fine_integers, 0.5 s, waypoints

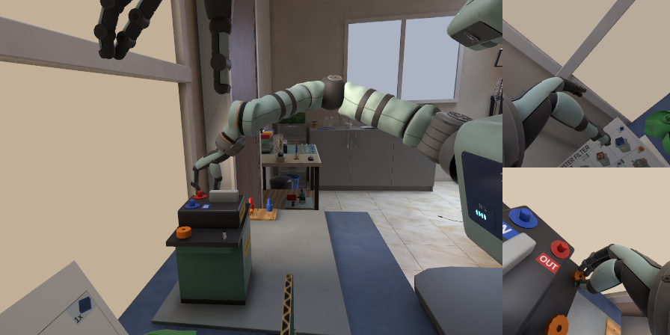R 641 -177 196, 0 1 -100, 100 -4 0, 15, tips 12 26 105, 20 54 106, 5 53 105. L 536 240 446, 34 0 -94, -94 0 -34, 81, tips 13 10 103, 18 -89 104, 3 -90 105. Base. Camera 426 501 413, 15 -96 -22, -99 -15 -4
64087,-17705,19577,-22599,-21715,-41,1509,1239,2575,10486,2037,5356,10574,543,5331,10498,53611,23974,44553,-20318,20333,-3556,8060,1272,1030,10332,1783,-8903,10426,340,-8952,10525,0,0,0

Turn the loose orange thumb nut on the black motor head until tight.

64445,-17678,19184,-30922,-5299,44,1453,1245,2625,10465,1938,5196,10518,555,5241,10504,53767,24050,44458,-20335,20350,-3551,8060,1271,1030,10332,1783,-8903,10426,340,-8952,10525,-6,-9,-3
